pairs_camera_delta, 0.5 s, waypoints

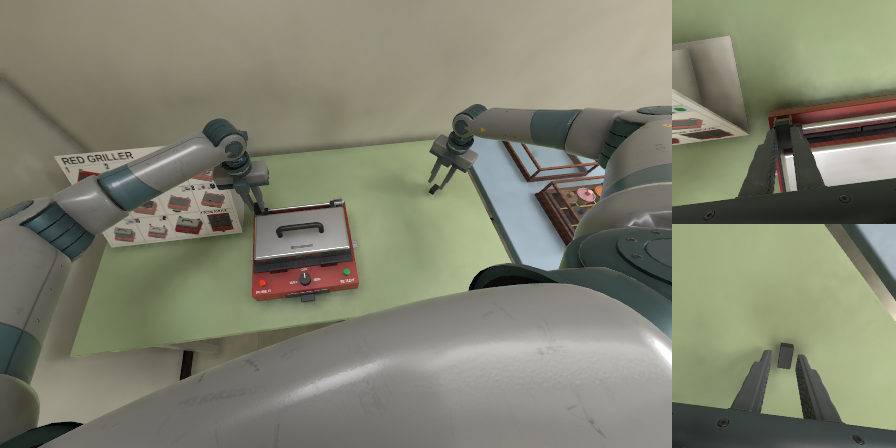R 359 -149 918, 0 48 88, 74 59 -32, 34. L -241 -57 787, 0 48 88, 99 -12 7, 19. Base. Camera 779, 0 -49 -87

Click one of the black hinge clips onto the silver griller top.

R: position x=+0 y=+0 z=+1 | L: position x=+0 y=+0 z=+1 rotation rx=-0.1 ry=+0.1 rz=-0.1 grip=-19 | base forward=+0 left=+0 turn_left=+0.0
